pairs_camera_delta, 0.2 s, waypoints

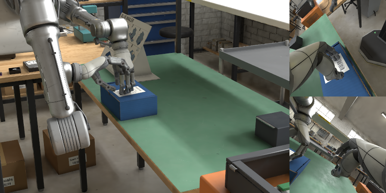R -92 -60 1597, 70 52 49, 61 -79 -3, 57, tips 13 15 134, 25 88 135, 7 88 135, -11 88 131. L -99 -40 1827, -10 83 55, -41 -54 73, 50, tips 13 -18 134, 25 -84 135, 7 -84 136, -12 -85 132. Base. Camera 1477, -2 -94 -35

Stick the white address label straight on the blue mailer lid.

R: position x=+0 y=+0 z=+0 grip=+6 thumb thumb_x=-1 thumb_y=-5 thumb_z=+0 index index_x=+0 index_y=+4 index_z=+0 middle middle_x=+0 middle_y=+4 middle_z=+0 ring ring_x=+0 ring_y=+4 ring_z=+0 | L: position x=-1 y=+6 z=+2 rotation rx=-0.1 ry=+0.1 rz=-0.1 grip=-1 thumb thumb_x=+0 thumb_y=+0 thumb_z=+0 index index_x=+0 index_y=+0 index_z=+0 middle middle_x=+0 middle_y=+0 middle_z=-1 ring ring_x=+0 ring_y=+0 ring_z=+0 | base forward=+0 left=+0 turn_left=+0.0
